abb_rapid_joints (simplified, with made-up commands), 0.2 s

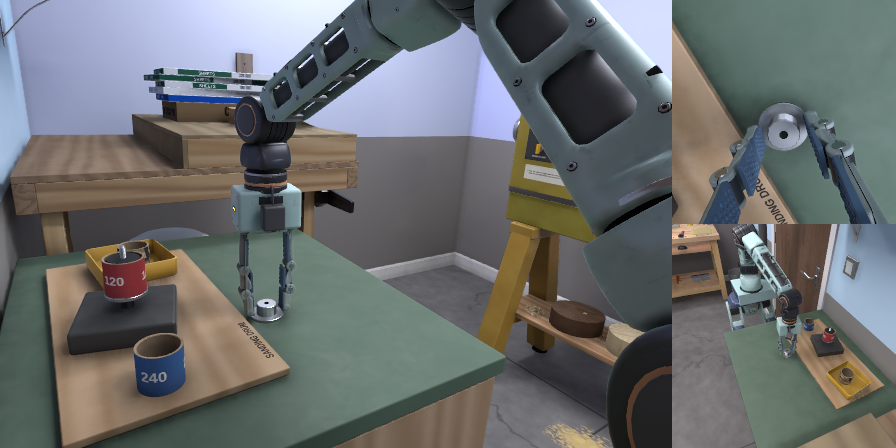R joints 19 43 29 83 -22 61 -155, 599 -4 30, -1 0 -100, -17 -98 1, 44. Torso joints 299. Base. Camera 13 257 347, 80 -53 -28, -54 -84 5
MoveAbsJ [18.7,42.9,28.6,82.6,-22.2,60.6,-155.4], v10, fine, tool0;
g_MoveTo 43.9;
Set_torso [298.8];
Set_base [0.0,0.0,0.0];

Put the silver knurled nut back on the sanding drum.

g_MoveTo 22.9;
Set_base [0.1,0.1,0.0];
